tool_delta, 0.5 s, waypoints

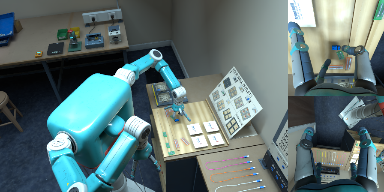R -64 856 517, 0 100 0, 47 0 88, 126, tips 0 -73 123, 72 0 123, 0 72 123, -72 0 123. L 147 1281 1129, -3 100 -1, -58 -2 -81, 42, tips 0 28 123, 95 0 109, 0 -28 123, -99 0 106. Base. Camera 2170, -5 69 72, 100 7 0

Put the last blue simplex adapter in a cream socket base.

R500500500500500500500 L504501510498495425501t500500500i502500498m500500500r500500500 B501500500
